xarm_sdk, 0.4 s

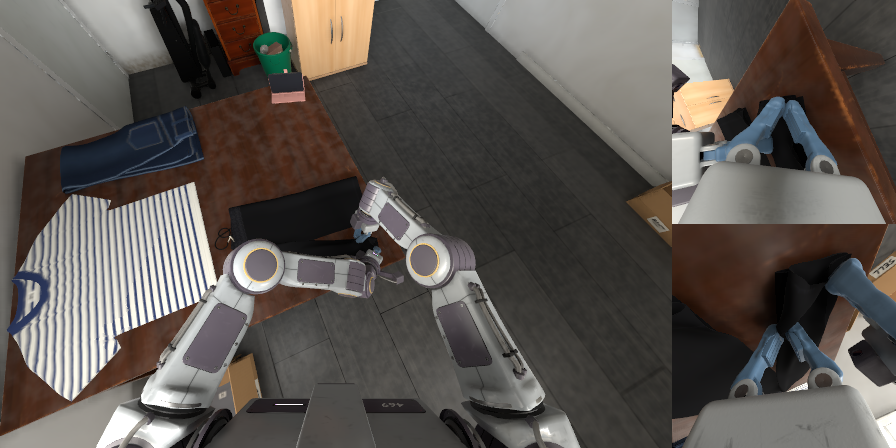R 437 -73 644, -37 21 -91, -89 -37 28, 2. L 388 -124 639, 61 -38 -69, -58 37 -72, 0. Base. Head 0 69. Camera 216 0 1325, 36 0 -93, 0 -100 0
right.set_servo_cartesian([437.4, -73.4, 643.7, 162.9, 18.6, -73.2])
right.set_gripper_position(29)
left.set_servo_cartesian([387.9, -124.4, 638.9, -133.6, 0.2, -122.1])
left.set_gripper_position(0)
base.move(0.0, 0.0, 0.0)
head.move(0.0, 68.8)

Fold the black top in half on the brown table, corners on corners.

right.set_servo_cartesian([439.1, -73.4, 643.2, 168.8, 15.4, -76.7])
right.set_gripper_position(183)
left.set_servo_cartesian([387.6, -124.1, 636.6, -133.8, 0.1, -122.1])
base.move(0.2, -0.1, 0.0)
head.move(0.1, 68.8)
